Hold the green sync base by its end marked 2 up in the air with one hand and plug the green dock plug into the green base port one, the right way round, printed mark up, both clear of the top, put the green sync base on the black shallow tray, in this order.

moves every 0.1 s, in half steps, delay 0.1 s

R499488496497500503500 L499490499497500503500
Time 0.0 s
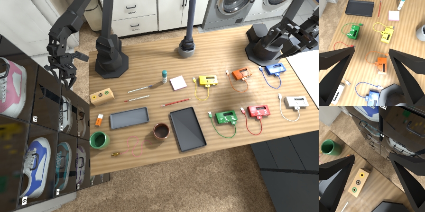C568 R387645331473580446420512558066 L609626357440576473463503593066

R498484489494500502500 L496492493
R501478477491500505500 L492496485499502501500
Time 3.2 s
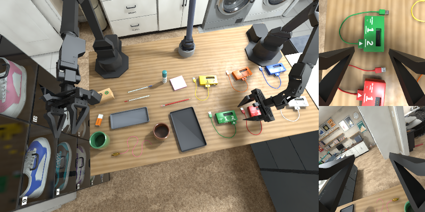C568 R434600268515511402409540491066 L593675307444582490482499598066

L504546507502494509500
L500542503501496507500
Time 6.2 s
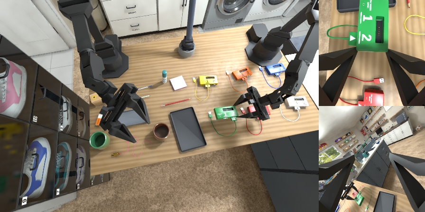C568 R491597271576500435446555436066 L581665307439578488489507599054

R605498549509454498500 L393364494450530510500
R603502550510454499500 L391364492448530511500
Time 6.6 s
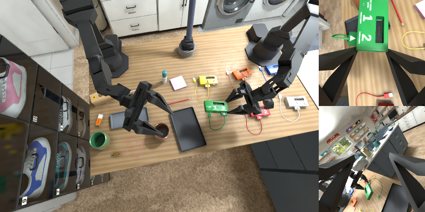C568 R506601278590504456463562430066 L565651306435573481505528596054

R582512559515456505500 L394366492451528511500
R572518557517458507500 L398382494455526510500
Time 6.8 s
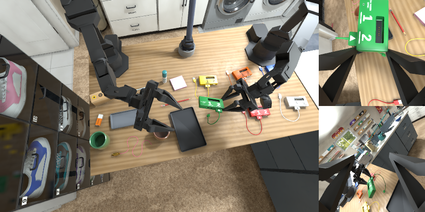C568 R513604282594508467470565430066 L557642306431569478512540591054

R563524556518460508500 L414406496463520509500
R556528554518462511500 L434422497471516510500
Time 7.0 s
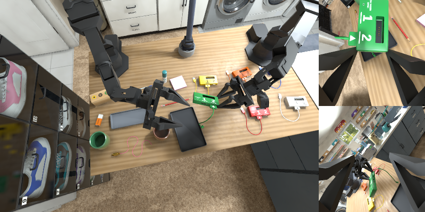C568 R518607286597512478476569432066 L550636306429566476517549586054

R551530554520464514500 L458440497480510507500
R542532554520464517500 L475454496
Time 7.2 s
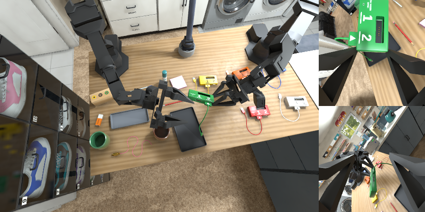C568 R522612290598518489480573435066 L546634306428565476519553583054

R535532549520468517500
R527530543517472517500 L490466498
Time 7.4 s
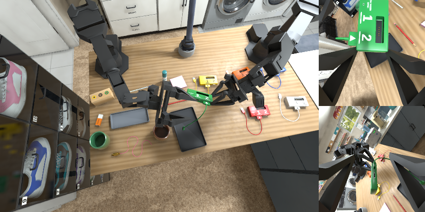C568 R525616294597523499481577438066 L546633306428564475520554582054

R519520534515478514500
R515510526509484510500
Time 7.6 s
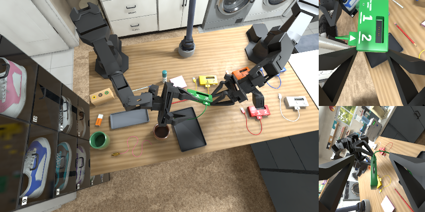C568 R526620296596528507481579442066 L546633306428564475520554582054

R509496516504490504500
hold
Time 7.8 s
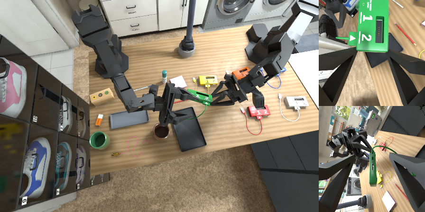C568 R526623298594531511480580444066 L546633306428564475520554582054

hold
hold
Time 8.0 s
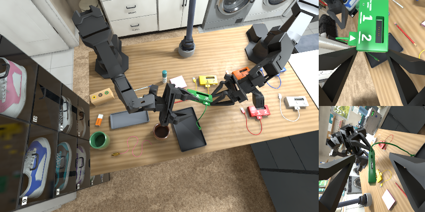C568 R526623298594531512480580444066 L546633306428564475520554582054

hold
hold
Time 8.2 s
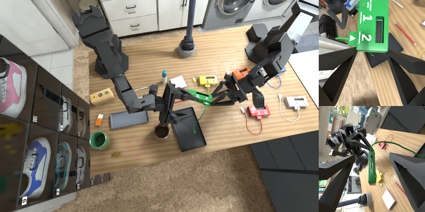C568 R526623298594531512480580444066 L546633306428564475520554582054

hold
hold
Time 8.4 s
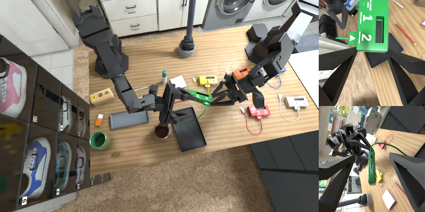C568 R526623298594531512480580444066 L546633306428564475520554582054

hold
hold
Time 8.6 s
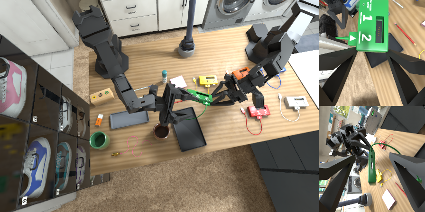C568 R526623298594531512480580444066 L546633305428564475520554582054

hold
hold
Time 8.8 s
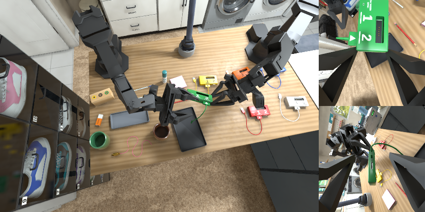C568 R526623298594531512480580444066 L546633305428564475520554582054

hold
hold
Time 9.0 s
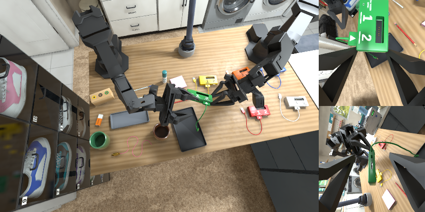C568 R526623298594531512480580444066 L546633305428564475520554582054

hold
hold
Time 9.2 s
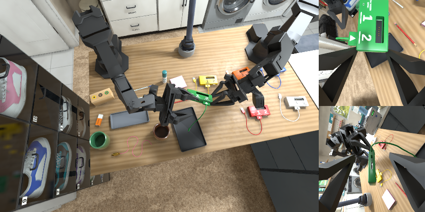C568 R526623298594531512480580444066 L546633305428564475520554582054

hold
hold
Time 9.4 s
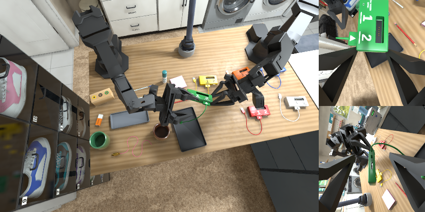C568 R526623298594531512480580444066 L546633305428564475520554582054

hold
hold
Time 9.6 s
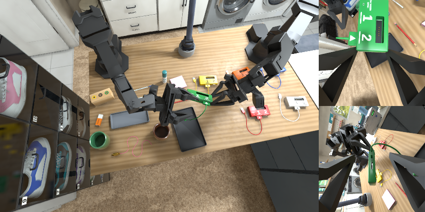C568 R526623298594531512480580444066 L546633305428564475520554582054

hold
R512476508499502493471
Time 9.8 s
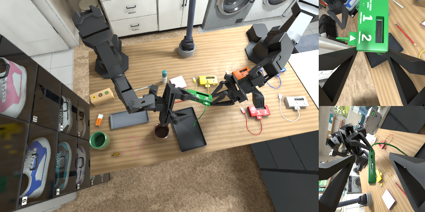C568 R527623298594531512480580444066 L546633305428564475520554582054

R518478514502506490500
R529482520505510485500
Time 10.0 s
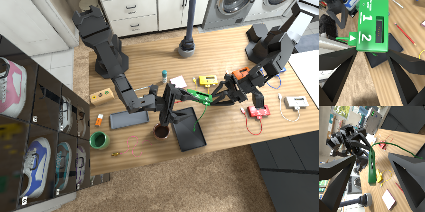C568 R527623298595530511480581445054 L546633305428564475520554582054

R534486529507512481500
R537482529504512480500
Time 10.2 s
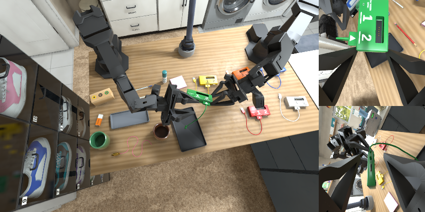C568 R530626299596527509481584448037 L546633305428564475520554582054

R534478526504510483500
R529478517502508487500
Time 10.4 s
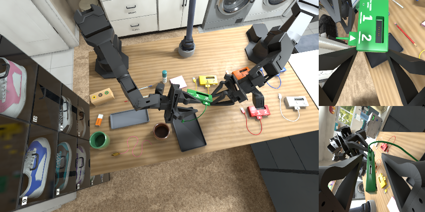C568 R532627300597523506482585451037 L546633305428564475520554582054

R523476511501504492500
R519478507
